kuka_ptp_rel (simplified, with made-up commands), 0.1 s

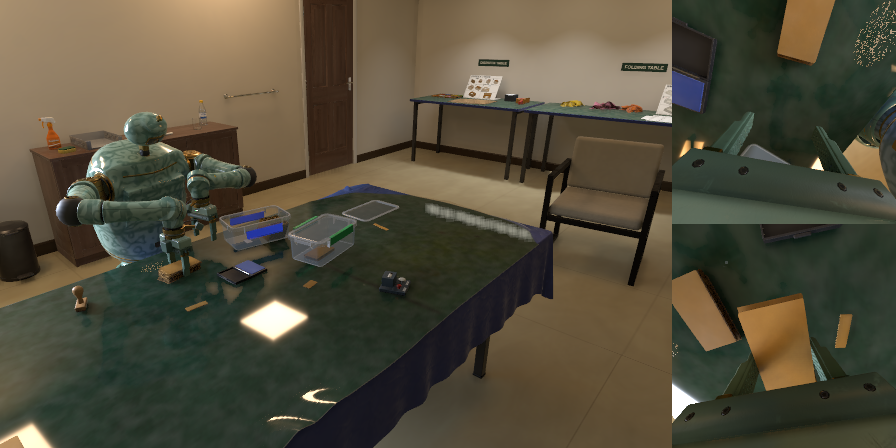R joints 118 43 -100 90 -117 105 -72, 602 -251 87, 0 -1 -100, 100 -10 0, 64. L joints 104 8 -78 98 131 -126 44, 482 -27 101, 0 -1 -100, -100 -1 0, 82. Torso joints 149. Base. Camera 1783 -1126 800, -50 78 -38, 84 54 -1

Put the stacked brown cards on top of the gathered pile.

R: PTP_REL {A1 0.03, A2 -0.18, A3 -0.04, A4 -0.09, A5 0.13, A6 0.04, A7 -0.65}
R: GRIP(56.0)
L: PTP_REL {A1 0.02, A2 -0.03, A3 -0.01, A4 -0.08, A5 0.03, A6 -0.01, A7 -0.03}
